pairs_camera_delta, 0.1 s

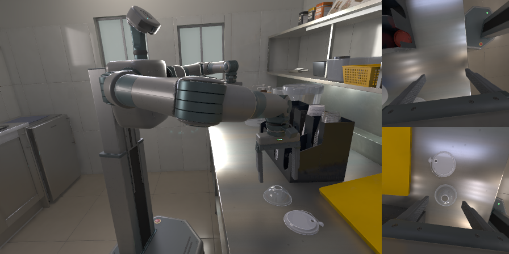R 308 177 736, 13 95 29, -99 11 7, 106. L 256 -118 1320, 6 95 30, -100 4 5, 128. Base. Camera 494, -6 -95 -30

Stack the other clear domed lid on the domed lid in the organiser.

R: position x=+0 y=+5 z=+1 | L: position x=+0 y=+0 z=+0 | base forward=+0 left=+0 turn_left=+0.0
